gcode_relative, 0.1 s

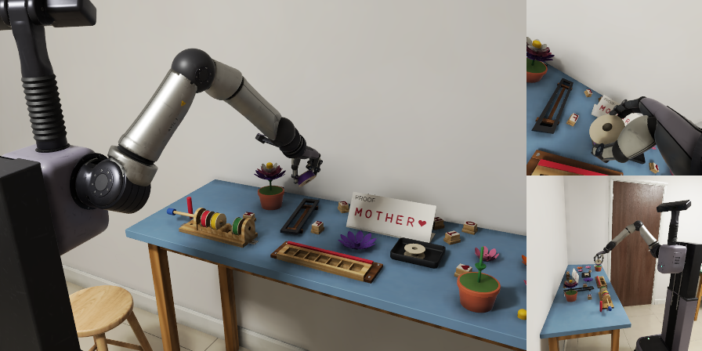R 569 -337 238, 17 13 -98, 93 -36 11, 50, tips 13 8 105, 20 71 105, 5 71 105, -9 36 47. Base. Camera -612 -920 740, 80 48 -35, 50 -86 -5

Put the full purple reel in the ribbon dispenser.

G91 G1 X-0.1 Y0.4 Z0.1 A0.0 B0.0 C0.0 S35.4
M100 (base) -12.2 24.5 1.6
